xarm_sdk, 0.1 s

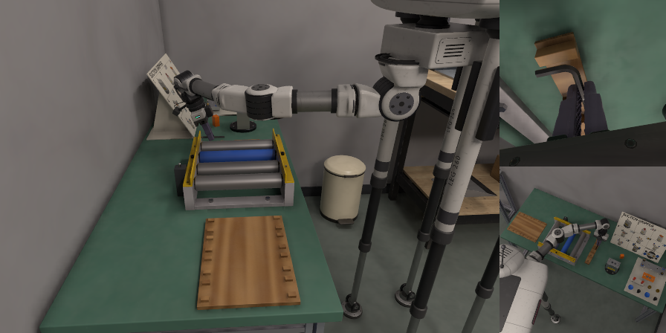R 688 -433 40, -33 7 -94, -21 -98 0, 6. Base. Camera 846 779 553, -22 -86 -47, -97 25 -1
arm.set_servo_cartesian([687.5, -432.5, 39.5, 179.9, 19.7, -12.3])
arm.set_gripper_position(45)
base.move(0.0, 0.0, 0.0)

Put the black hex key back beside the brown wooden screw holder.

arm.set_servo_cartesian([688.5, -432.8, 32.5, 179.8, 19.7, -12.3])
arm.set_gripper_position(3)
base.move(-0.1, 0.0, 0.0)
